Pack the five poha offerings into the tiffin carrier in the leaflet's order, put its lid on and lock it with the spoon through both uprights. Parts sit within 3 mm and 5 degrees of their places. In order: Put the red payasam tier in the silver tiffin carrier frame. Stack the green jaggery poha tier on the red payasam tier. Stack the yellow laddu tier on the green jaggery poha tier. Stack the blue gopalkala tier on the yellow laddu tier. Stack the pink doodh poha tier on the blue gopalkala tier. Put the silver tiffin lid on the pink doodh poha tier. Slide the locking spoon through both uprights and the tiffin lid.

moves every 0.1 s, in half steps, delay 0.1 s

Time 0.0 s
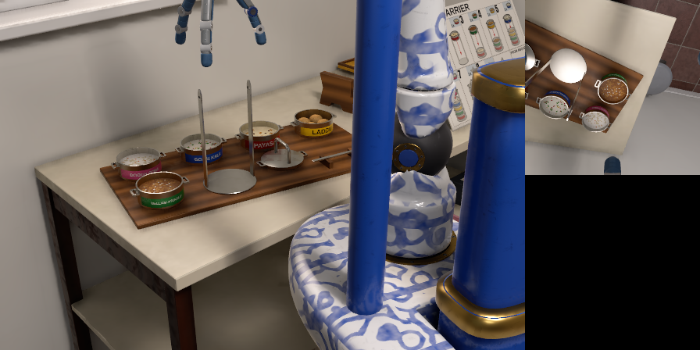C527 R481582530500600500408500462142t500418647i571541647m429541647e551526489

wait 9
R501500502
R504506517500502500500t500506500i495497500m505497500
R505512536500506500500t500512500i490494500m510494500
R509522564500510500500t500511500i490494500m510494500
R513530586500512500500t500509499i491495499m509495499
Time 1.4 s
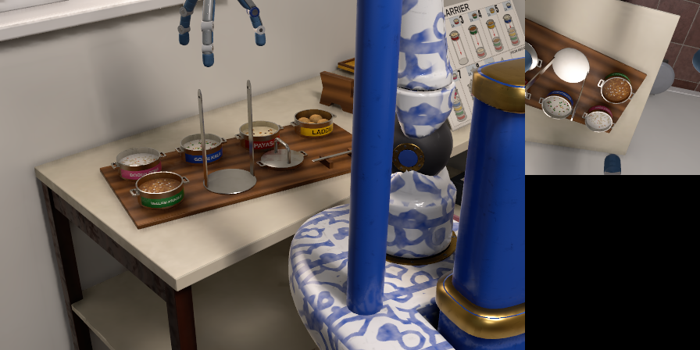C527 R482583535500600500407500464129t500427647i563536647m437536647e549526490

R518536599500514500500t500506500i497498500m503498500
R519536604502514500500t500505500i497498500m503498500
R517536605502514500500t500498501i495497501m505497501
R517536605502516500500t500496500i499499500m501499500
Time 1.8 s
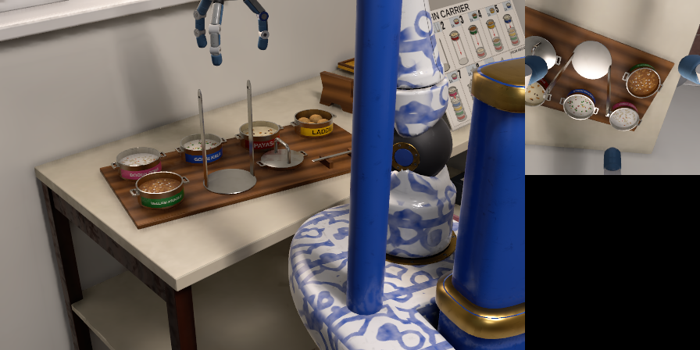C527 R485590553500600500404500472116t500435647i558533647m442533647e543528496

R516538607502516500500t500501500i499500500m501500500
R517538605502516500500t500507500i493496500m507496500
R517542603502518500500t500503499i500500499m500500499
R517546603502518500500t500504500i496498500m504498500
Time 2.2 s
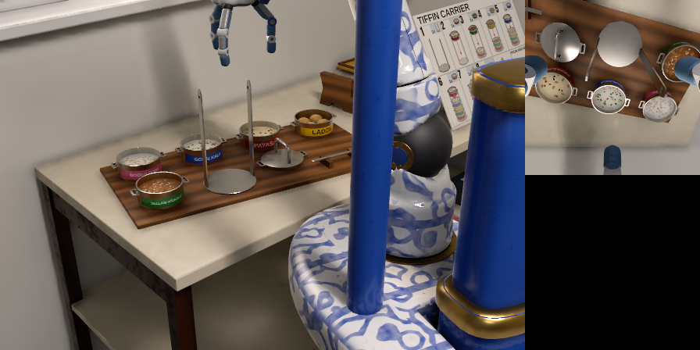C527 R489598575500600499401500483110t500435647i554531647m446531647e533533507

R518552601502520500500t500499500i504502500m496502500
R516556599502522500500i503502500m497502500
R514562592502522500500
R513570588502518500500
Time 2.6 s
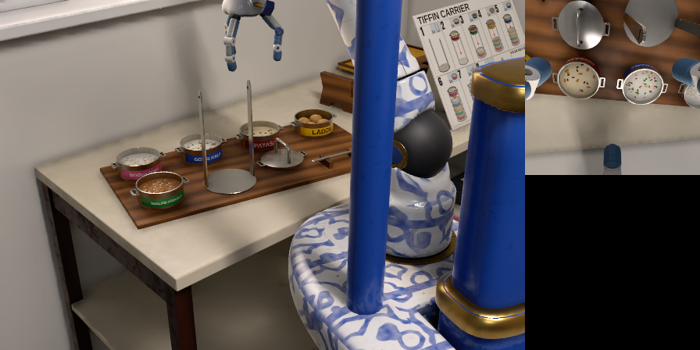C527 R493610599501600499400501500110t500437647i555531647m445531647e525545527

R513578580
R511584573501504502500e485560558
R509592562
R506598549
